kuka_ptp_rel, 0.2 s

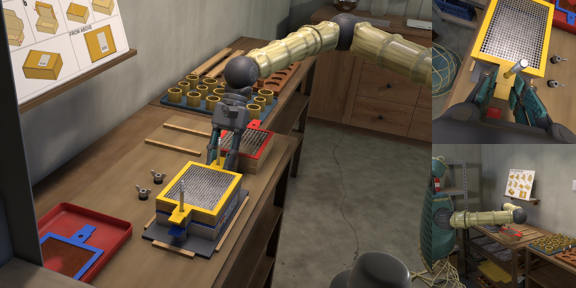R joints 95 41 84 112 -76 -58 -23, 674 21 89, -1 50 -87, 100 1 -1, 32. Torso joints 546. Base. Camera 357 951 675, 30 -83 -48, -93 -37 6

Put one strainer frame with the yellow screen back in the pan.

PTP_REL {A1 0.08, A2 -0.08, A3 -0.07, A4 -0.06, A5 -0.02, A6 -0.15, A7 0.09}
GRIP(48.0)
